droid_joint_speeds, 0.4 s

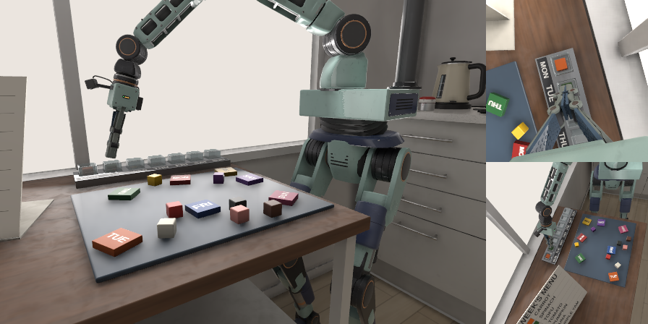R joints 38 56 3 76 8 33 -32, 592 -368 77, 28 -5 -96, -19 -98 -1, 0. Torso joints 371. Base. Camera 868 475 235, -66 -72 -23, -74 68 0

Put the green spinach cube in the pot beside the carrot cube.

[-0.21, 0.43, -0.23, -0.98, -0.15, 1.08, 0.30, 1.00, 0.000, 0.000, 0.000, 0.000]
